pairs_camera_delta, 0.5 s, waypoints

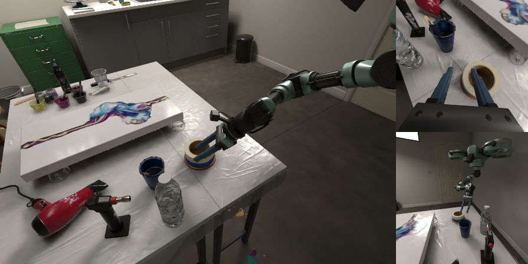R 1 70 699, -69 50 53, 9 -66 75, 44. Camera 1349, -4 -75 -66

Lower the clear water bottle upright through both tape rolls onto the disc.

position x=-24 y=-5 z=-120 rotation rx=-0.7 ry=-10.4 rz=-6.6 grip=+13
